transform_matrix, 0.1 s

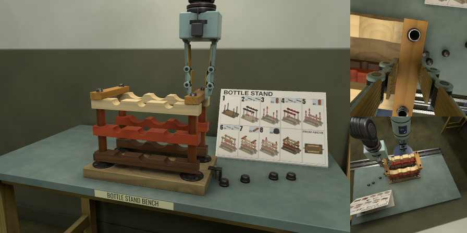R 761 -270 296, 0 0 -100, 1 -100 0, 39. Base. Camera -90 -447 412, 93 28 -23, 29 -96 0
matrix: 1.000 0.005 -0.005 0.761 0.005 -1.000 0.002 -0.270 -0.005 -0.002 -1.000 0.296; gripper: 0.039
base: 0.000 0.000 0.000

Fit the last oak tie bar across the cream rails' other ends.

matrix: 1.000 0.005 -0.004 0.761 0.005 -1.000 0.003 -0.270 -0.004 -0.003 -1.000 0.294; gripper: 0.055
